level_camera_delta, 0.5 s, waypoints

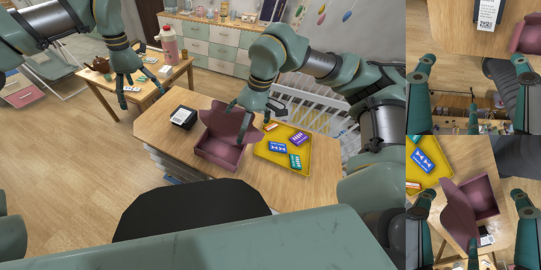R 149 364 327, 0 100 0, -99 0 -14, 142, tips 0 -82 147, 71 41 147, -71 41 147. L -234 306 426, 0 100 0, 99 0 14, 142, tips 0 82 147, 71 -41 147, -71 -41 147. Base. Camera 623, 0 80 60, 100 0 0

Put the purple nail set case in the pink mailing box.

R542505497500466500478t500515500i487493500m513493500 L500500500500500500500 B500500500
